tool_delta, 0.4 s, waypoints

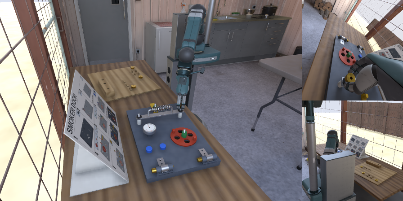R 153 485 734, 0 100 0, -30 0 -95, 23, tips 15 28 124, 24 65 125, 6 66 125. Base. Camera 581, 1 53 85, 100 -1 0

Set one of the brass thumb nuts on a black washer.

R499498499500500500486t501511497i499494498m500495498 B500500500
